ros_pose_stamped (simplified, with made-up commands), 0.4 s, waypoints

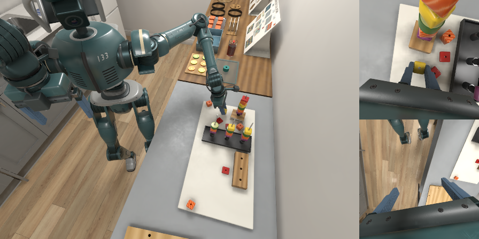R 417 -2 1291, 0 0 -100, 0 100 0, 110. L 201 583 912, 18 33 -93, 87 -49 0, 28. Base. Camera 742 250 1659, -57 9 -81, 18 98 -1
right_pose: {position: {x: 0.4166, y: -0.0022, z: 1.2915}, orientation: {x: 0.000, y: -1.000, z: 0.000, w: 0.000}}
right_gripper: {position: 0.1100}
left_pose: {position: {x: 0.2012, y: 0.5835, z: 0.9118}, orientation: {x: -0.848, y: -0.494, z: -0.165, w: 0.098}}
left_gripper: {position: 0.0278}
base: {forward: 0.0000, left: 0.0000, turn_left: 0.000}

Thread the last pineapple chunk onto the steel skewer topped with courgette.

right_pose: {position: {x: 0.4166, y: -0.0024, z: 1.2917}, orientation: {x: 0.000, y: -1.000, z: 0.000, w: 0.000}}
left_pose: {position: {x: 0.2300, y: 0.5471, z: 0.9886}, orientation: {x: -0.844, y: -0.500, z: -0.165, w: 0.100}}
left_gripper: {position: 0.0243}
base: {forward: 0.0000, left: -0.0002, turn_left: 0.000}
